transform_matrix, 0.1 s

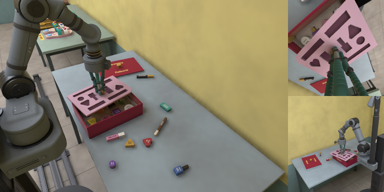R 390 196 132, -1 0 -100, -98 -20 1, 20. Base. Camera 152 -615 755, 41 66 -63, 85 -53 0
matrix: 0.196 -0.980 -0.008 0.390 -0.981 -0.196 0.002 0.196 -0.003 0.008 -1.000 0.132; gripper: 0.020
base: 0.000 0.000 0.000

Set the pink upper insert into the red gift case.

matrix: 0.093 -0.996 -0.003 0.393 -0.996 -0.093 -0.004 0.165 0.004 0.003 -1.000 0.128; gripper: 0.012
